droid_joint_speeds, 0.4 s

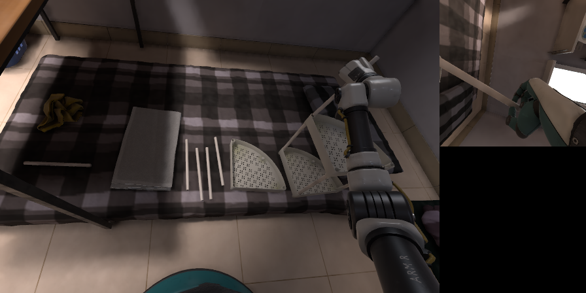R joints 61 42 62 14 -33 -46, 706 -691 587, 28 -81 -51, 95 30 5, 0, tips 17 36 105, 19 57 107, 6 44 65, -10 40 59, -21 38 54. Torso joints 13. Base. Head -17 32. Camera 315 -31 1017, 44 -25 -86, -26 -96 14

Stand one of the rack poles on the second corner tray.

[-0.29, -0.03, 0.25, -0.62, 0.18, 0.48, 1.00, 0.000, 0.000, 0.000, 0.000, 0.000, 0.000, 0.000, 0.000, 0.000, 0.000, 0.000, 0.000, 0.000, 0.000, 0.000, 0.000, 0.000, 0.000, 0.000, 0.00, 0.00]
